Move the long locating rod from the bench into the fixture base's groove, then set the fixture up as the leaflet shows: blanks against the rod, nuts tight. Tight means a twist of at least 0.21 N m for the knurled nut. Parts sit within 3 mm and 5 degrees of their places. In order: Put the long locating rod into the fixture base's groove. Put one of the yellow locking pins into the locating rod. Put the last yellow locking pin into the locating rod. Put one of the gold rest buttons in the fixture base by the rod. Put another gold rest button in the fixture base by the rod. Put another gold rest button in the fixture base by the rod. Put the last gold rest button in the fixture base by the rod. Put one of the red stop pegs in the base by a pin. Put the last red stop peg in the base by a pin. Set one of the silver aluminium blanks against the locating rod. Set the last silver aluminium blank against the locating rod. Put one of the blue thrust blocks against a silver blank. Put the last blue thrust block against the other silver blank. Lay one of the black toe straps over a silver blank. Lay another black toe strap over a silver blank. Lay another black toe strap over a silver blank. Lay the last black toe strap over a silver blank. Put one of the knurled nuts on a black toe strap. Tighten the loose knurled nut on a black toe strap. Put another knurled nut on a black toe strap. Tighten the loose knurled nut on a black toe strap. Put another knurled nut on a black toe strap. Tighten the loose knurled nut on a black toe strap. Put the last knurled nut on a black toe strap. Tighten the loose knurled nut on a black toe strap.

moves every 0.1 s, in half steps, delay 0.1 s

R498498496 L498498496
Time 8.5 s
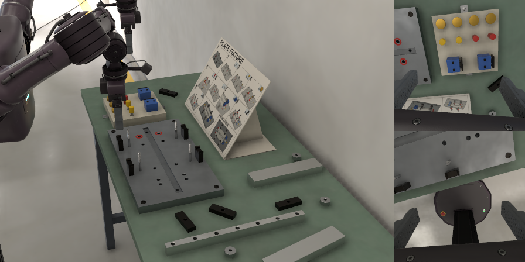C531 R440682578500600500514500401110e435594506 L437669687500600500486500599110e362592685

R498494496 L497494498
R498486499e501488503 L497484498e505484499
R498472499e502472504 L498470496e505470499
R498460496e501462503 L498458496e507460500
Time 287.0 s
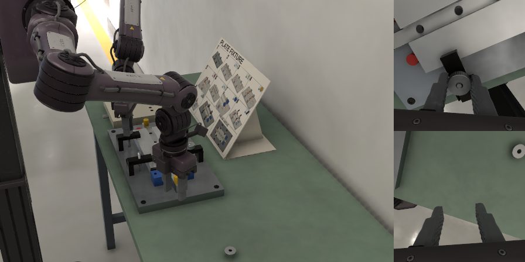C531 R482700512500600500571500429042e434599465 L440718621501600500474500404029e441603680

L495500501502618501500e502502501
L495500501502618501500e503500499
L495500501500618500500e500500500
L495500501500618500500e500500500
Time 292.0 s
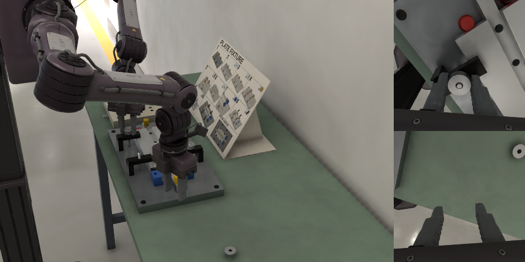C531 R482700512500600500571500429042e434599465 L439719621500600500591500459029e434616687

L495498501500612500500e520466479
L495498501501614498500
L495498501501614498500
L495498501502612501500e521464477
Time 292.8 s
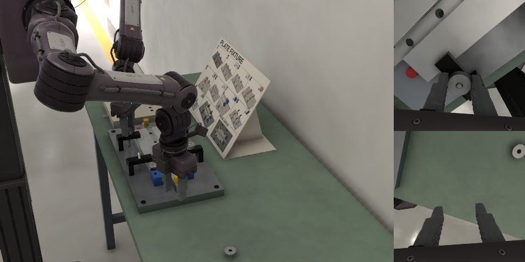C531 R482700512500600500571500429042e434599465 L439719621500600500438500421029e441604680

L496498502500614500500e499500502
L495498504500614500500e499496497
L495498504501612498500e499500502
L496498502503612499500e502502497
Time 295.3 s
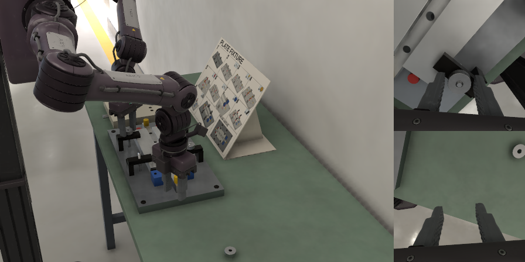C531 R482700512500600500571500429042e434599465 L439719621500600500452500413038e434616687

L498500503501386498500
L497500501501386498500
L497500501500388500500
L497498501500388500500e491514507
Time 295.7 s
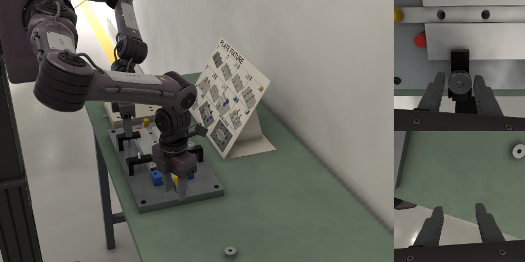C531 R482700512500600500571500429042e434599465 L439719621500600501535500406038e431622689

L499498502500388500500e503498499
L497500501500388500500
L497500501500386500500e503496499
L497500501500386500500
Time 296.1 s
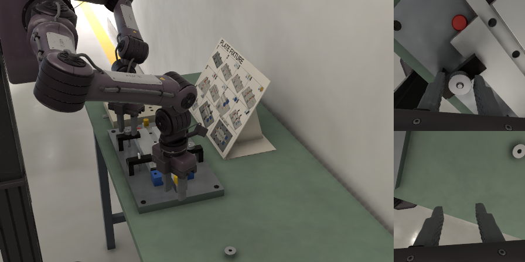C531 R482700512500600500571500429042e434599465 L439719621499600500597501475038e429624689

L498498499501388498500e504498498
L495500501500388500500e503496499
L499498502498388499500e500496500
L497500501498394499462e500498500
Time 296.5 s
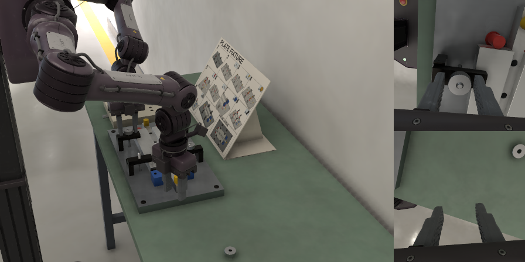C531 R482700512500600500571500429042e434599465 L439719621499600500582500557038e429624690

L497498501500434500500
hold
hold
hold
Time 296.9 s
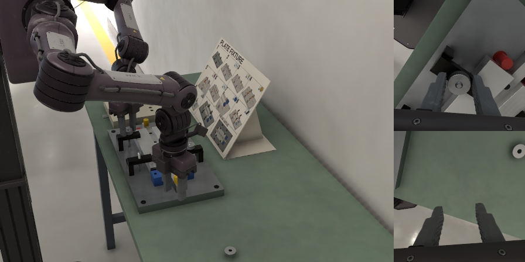C531 R482700512500600500571500429042e434599465 L439719621499600500563500578029e429624689

hold
L497500501500508500500
L497500501500548500500
L497500501500590500500e516478493
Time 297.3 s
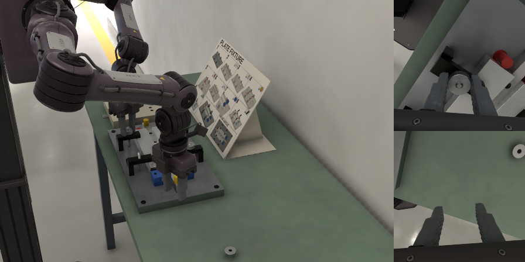C531 R482700512500600500571500429042e434599465 L439719621499600500568500573029e430624689

L497500501500608500500
L497500501500612500500
L497500501500612500500e519470488
L496500500500612500500
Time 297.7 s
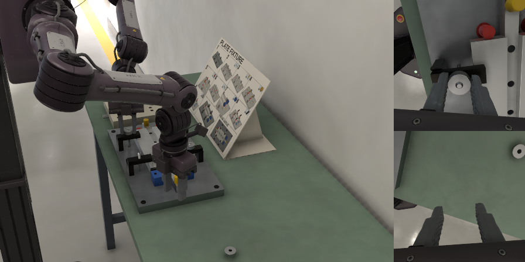C531 R482700512500600500571500429042e434599465 L439719621500600500600500490029e434617687

L495500501500612500500
L495500501500614500500e519466484
L495500501500614500500
L495500501500612500500
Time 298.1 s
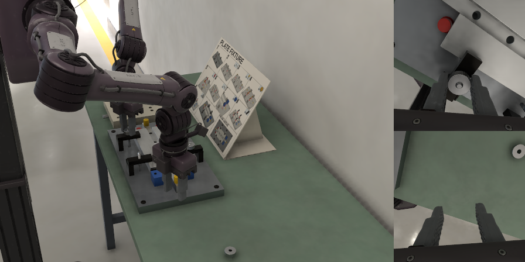C531 R482700512500600500571500429042e434599465 L440719621500600500558500418029e438610684

L495500501500612500500
L495500501500614500500e519464476
L495500501501614498500e515472479
L495500501501612498500e508486491
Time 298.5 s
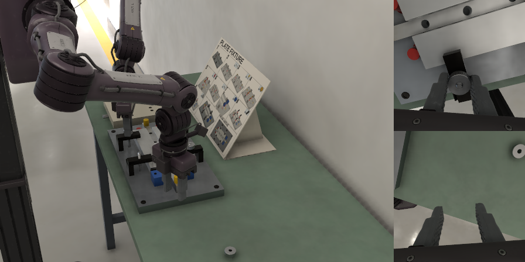C531 R482700512500600500571500429042e434599465 L440719621500600500486500401029e440605681

L493500503502612501500e502500501
L493500503502614501500e503498499
L493500503502612501500e502500501
L495500504502612501500e502498497
